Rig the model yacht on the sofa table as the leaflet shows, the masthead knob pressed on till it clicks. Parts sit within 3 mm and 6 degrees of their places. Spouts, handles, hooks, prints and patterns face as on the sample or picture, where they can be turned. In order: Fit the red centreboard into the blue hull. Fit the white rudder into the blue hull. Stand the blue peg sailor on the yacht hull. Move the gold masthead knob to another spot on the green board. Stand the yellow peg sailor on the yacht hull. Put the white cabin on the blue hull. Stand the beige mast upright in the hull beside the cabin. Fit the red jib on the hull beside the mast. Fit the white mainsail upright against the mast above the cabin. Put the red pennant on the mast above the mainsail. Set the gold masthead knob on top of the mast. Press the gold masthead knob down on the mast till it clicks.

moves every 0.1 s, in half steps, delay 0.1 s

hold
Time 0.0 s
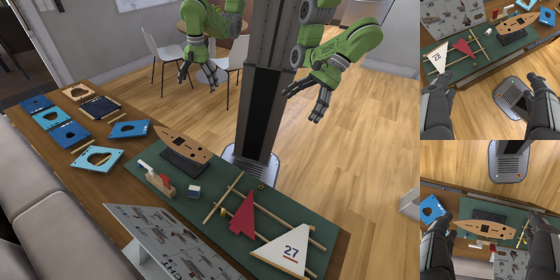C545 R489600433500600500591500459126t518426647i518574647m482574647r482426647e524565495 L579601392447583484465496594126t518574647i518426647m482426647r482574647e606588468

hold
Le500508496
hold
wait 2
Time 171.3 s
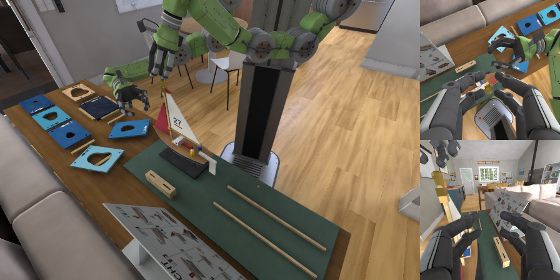C545 R434608403560507420420501440036t518474646i518526646m482526647r482475647e468584474 L457577407462592489463495593011t519514647i518486647m482484646r482514647e543561431

L500500500504500487500t500495500i500506500m500504500r500495500
L500502500503500485500t500495500i500506500m500504500r500495500
L501500502503500485500t500495500i500506500m500505500r500495500
L501500502503500485500t500496500m500505500r500495500
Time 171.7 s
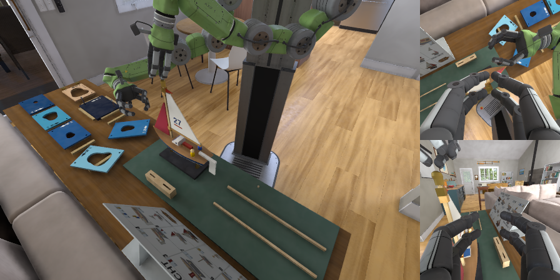C545 R434608403560507420420501440036t518474646i518526646m482526647r482475647e468584474 L456578407472596492463497593000t519507647i518493647m482489646r482509647e539554430

L502500499504500487500i500503499m500505500r500496500
L500502500504500487500m500505500
L503502501504500487500t500495498i500508497m500505498r500494498
L504502503503500489500i500507497
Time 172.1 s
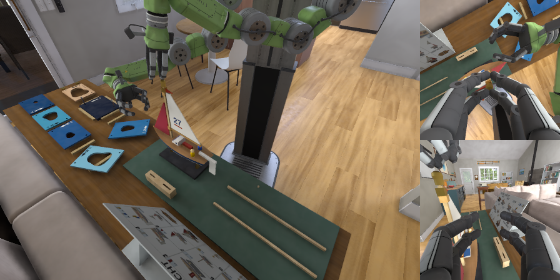C545 R434608403560507420420501440036t518474646i518526646m482526647r482475647e468584474 L456579407483598495463498593000t519506647i518493648m482493647r482506647e536546429

L503506501503500492500m500503498r500495498
L503510501
L505512502t500495498m500504498r500495498
L505514502t500494498i500509497m500505498r500494498
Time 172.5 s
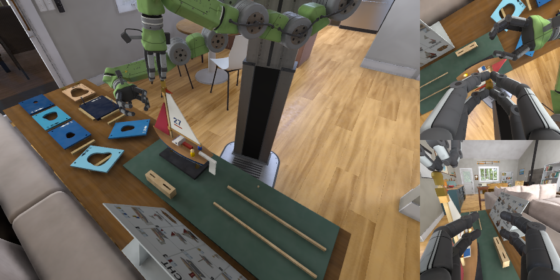C545 R434608403560507420420501440036t518474646i518526646m482526647r482475647e468584474 L456580407488599497463498593000t519506647i518494648m482492647r482505647e535544428

L505520502t500495498r500495498
L503520501i500508497
L503524501
Lt500496497
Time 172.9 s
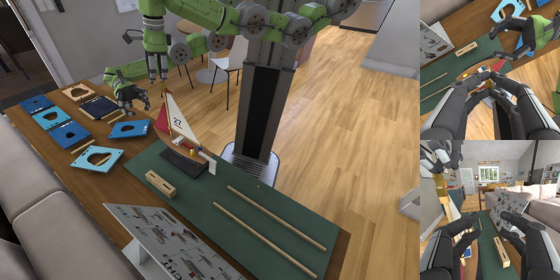C545 R434608403560507420420501440036t518474646i518526646m482526647r482475647e468584474 L456581408487599497463498593000t519506648i518494648m482492646r482505647e534544428

Lr500494498
hold
Li500507497
Lt500496498
L502520499i500506497
L501516497
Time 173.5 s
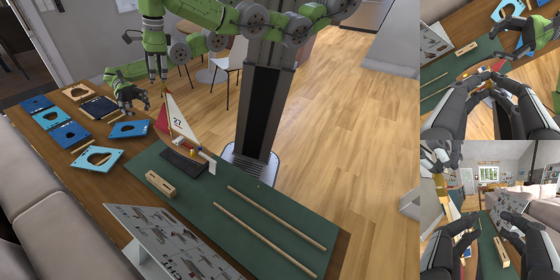C545 R434608403560507420420501440036t518474646i518526646m482526647r482475647e468584474 L456581407488599497463498593000t519507647i518494648m482492646r482505646e534543428

L501512497
L501508497t500496498
L502504499i500505497
L505498502
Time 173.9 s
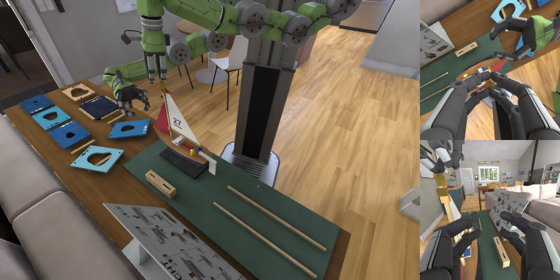C545 R434608403560507420420501440036t518474646i518526646m482526647r482475647e468584474 L455581407488599497463498593000t519507647i518495647m482492646r482505647e534543428

L505488502499500503500t500497498
L505478502496500506500
L506470504495500516500i500504498
L509470504495500521500r500495498
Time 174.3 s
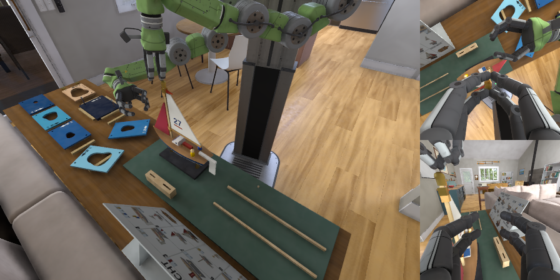C545 R434608403560507420420501440036t518474646i518526646m482526647r482475647e468584474 L455578407485599496463498593000t519507646i518494647m482492647r482505647e536544429

L510476502495500521500
L507482501497500515500
L505492502497500508500
Li500503498
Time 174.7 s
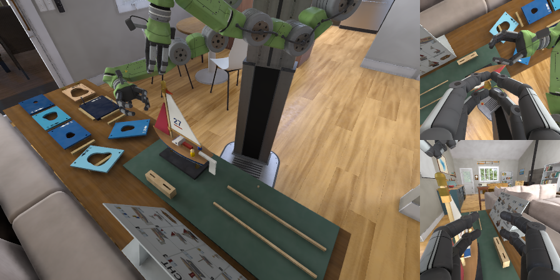C545 R434608403560507420420501440036t518474646i518526646m482526647r482475647e468584474 L456573407472596493463496593000t519507646i518494646m482492647r482505647e540550430

hold
Lt500498499r500496498
Re496500502 L505496502e500494500
R505488502e496492500 L505488502m500504498e500486500
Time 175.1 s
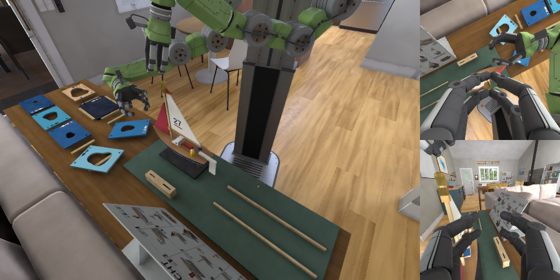C545 R434608403560507420420501440036t518474646i518526646m482526647r482475647e468584474 L456573407472596492463497593000t519507646i518494646m482492647r482505647e540550430

R505474502e496478500 L504476500e497474499
R503458501e497468499 L503460501e495464498
R503458501e497468499 L504458503e495462498
R504464503e497468499 L504464503e497466499
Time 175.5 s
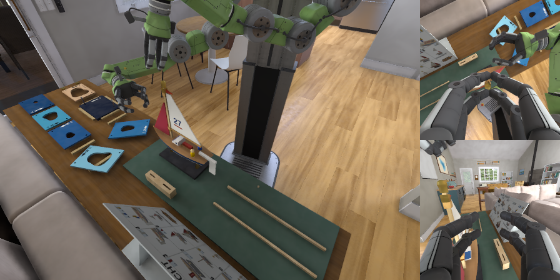C545 R434602403560507420420501440036t518474646i518526646m482526647r482475647e468578475 L456567407472596492463497593000t519507646i518494646m482492646r482505647e539543430

R504466503e496466500 L504466503e497466499
R503466501e495466498 L504466500e497466499
R503466501e495468498 L504468500e497468499
R504468500e495468498 L505470502e497470499
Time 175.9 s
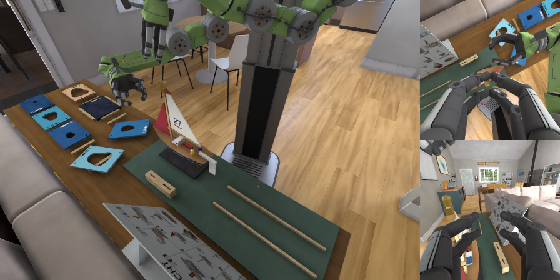C545 R434595403560507420420501440036t518474646i518526646m482526647r482475647e468571475 L456560407472596492463497593000t519507646i518494646m482492646r482505647e539536430

R504468500e497468499 L504468503e497468499
R504468503e495468498 L504468503e497468499
R504468503e495468498 L505468502r500496498e497468499
R503470501e495468498 L505472502e500470500
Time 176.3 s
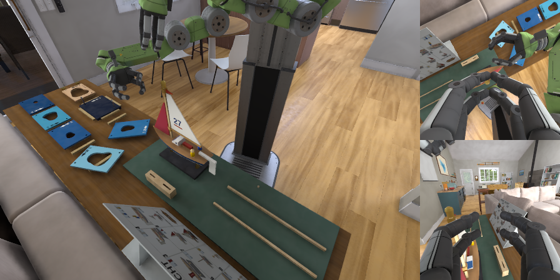C545 R434589403560507420420501440036t518474646i518526646m482526647r482475647e468565475 L456554407472596492463497593000t519507646i518494646m482492646r482505647e540530430

R503482501e493472499 L503482501e500478500
Le497492499
Re496496500 Le499498498
hold
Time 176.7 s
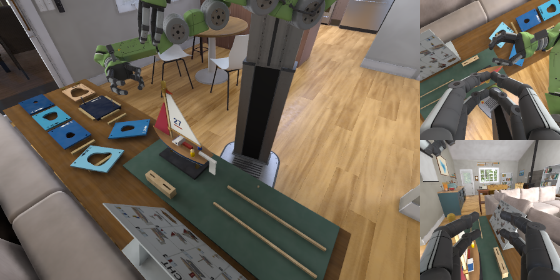C545 R434586403560507420420501440036t518474646i518526646m482526647r482475647e468561474 L456551407472596492463497593000t519507646i518494646m482492646r482505646e540527430

Lm500503498r500497498
R505496502t500501500i500499500m500499500r500501500 L505498502
R506500504501498502500i500498500m500498500r500503500 L505496502t500501500i500500499m500500499r500501499
R508508507505498504500t500511497i500484495m500484495r500517495 L506492504t500513501i500488501m500490501r500512501
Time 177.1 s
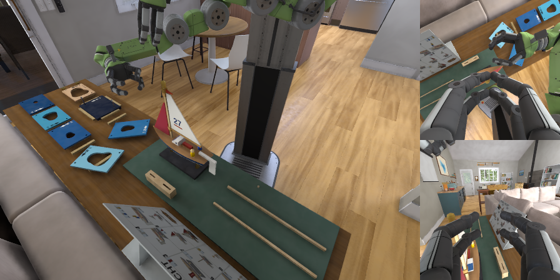C545 R434586403560507420420501440035t518474646i518526646m482526647r482475647e468561474 L456551407472596492463497593000t519507646i518494646m482492646r482505646e540527430

R509522513510496511500t500503500i500497500m500497500r500503500 L508490503t500522500i500478501m500481501r500522501
R513532520514494515500t500508498i500488497m500488497r500512496 L512490501t500521500i500478501m500480501r500522501
R516542526519492519500t500497501i500505502m500505502r500494502 L519490493498500505500t500511500i500486500m500487500r500514500
R517550529523490522500 L525490483496498509500i500494500
